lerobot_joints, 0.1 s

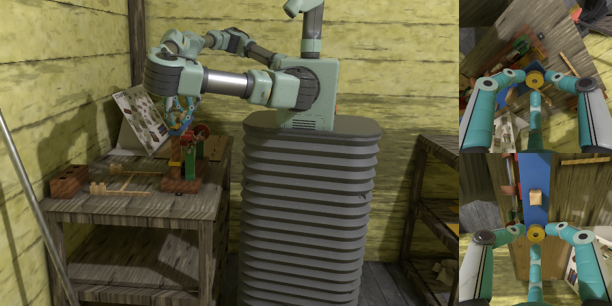R joints 113 23 -102 101 -101 102 -116, 470 -75 1001, 0 0 -100, 93 -36 0, 34, tips 0 -25 146, 22 12 147, -21 13 146. L joints 98 37 -78 115 -124 129 124, 429 158 1002, 1 1 -100, -2 100 1, 33, tips 0 25 146, 22 -12 147, -21 -12 146. Torso joints 301. Base. Camera -33 1277 1253, 23 -93 -29, -97 -25 3
{"right_j1.pos": 113.1, "right_j2.pos": 23.5, "right_j3.pos": -101.5, "right_j4.pos": 100.8, "right_j5.pos": -101.5, "right_j6.pos": 101.6, "right_j7.pos": -116.3, "right_grip.pos": 24, "right_thumb_x.pos": 0.0, "right_thumb_y.pos": -24.9, "right_thumb_z.pos": 146.5, "right_index_x.pos": 21.7, "right_index_y.pos": 12.5, "right_index_z.pos": 146.6, "right_middle_x.pos": -21.2, "right_middle_y.pos": 12.7, "right_middle_z.pos": 146.3, "left_j1.pos": 97.6, "left_j2.pos": 37.4, "left_j3.pos": -77.6, "left_j4.pos": 114.9, "left_j5.pos": -124.3, "left_j6.pos": 129.4, "left_j7.pos": 124.3, "left_grip.pos": 24, "left_thumb_x.pos": 0.0, "left_thumb_y.pos": 24.7, "left_thumb_z.pos": 146.5, "left_index_x.pos": 22.0, "left_index_y.pos": -12.3, "left_index_z.pos": 146.8, "left_middle_x.pos": -21.0, "left_middle_y.pos": -12.2, "left_middle_z.pos": 146.4, "t1.pos": 301.0, "forward.pos": 0.0, "left.pos": 0.0, "turn_left.pos": 0.0}

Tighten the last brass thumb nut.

{"right_j1.pos": 114.0, "right_j2.pos": 23.2, "right_j3.pos": -103.6, "right_j4.pos": 101.0, "right_j5.pos": -100.0, "right_j6.pos": 99.2, "right_j7.pos": -150.1, "right_grip.pos": 23, "right_thumb_x.pos": 0.0, "right_thumb_y.pos": -25.1, "right_thumb_z.pos": 146.8, "right_index_x.pos": 21.8, "right_index_y.pos": 12.5, "right_index_z.pos": 146.6, "right_middle_x.pos": -21.7, "right_middle_y.pos": 13.1, "right_middle_z.pos": 145.9, "left_j1.pos": 93.6, "left_j2.pos": 36.6, "left_j3.pos": -73.1, "left_j4.pos": 114.8, "left_j5.pos": -129.8, "left_j6.pos": 135.1, "left_j7.pos": 154.8, "left_grip.pos": 24, "left_thumb_x.pos": 0.0, "left_thumb_y.pos": 24.6, "left_thumb_z.pos": 146.4, "left_index_x.pos": 22.1, "left_index_y.pos": -12.3, "left_index_z.pos": 146.7, "left_middle_x.pos": -21.4, "left_middle_y.pos": -12.3, "left_middle_z.pos": 146.5, "t1.pos": 301.0, "forward.pos": 0.0, "left.pos": 0.0, "turn_left.pos": 0.0}
